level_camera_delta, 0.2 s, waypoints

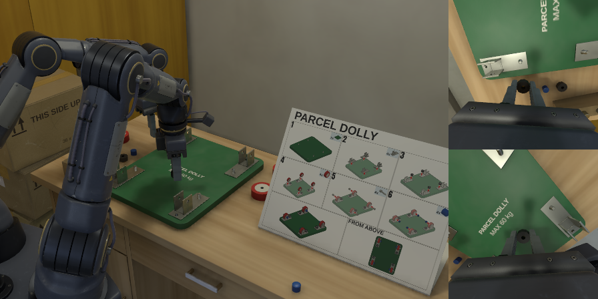R -133 732 1159, 0 100 0, 19 0 -98, 26. L -202 728 1379, 0 100 -1, -77 0 -64, 25. Base. Camera 1550, -1 50 87, 100 2 0

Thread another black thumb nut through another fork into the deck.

R532495477500480500495 L518495488500460500497 B500500500
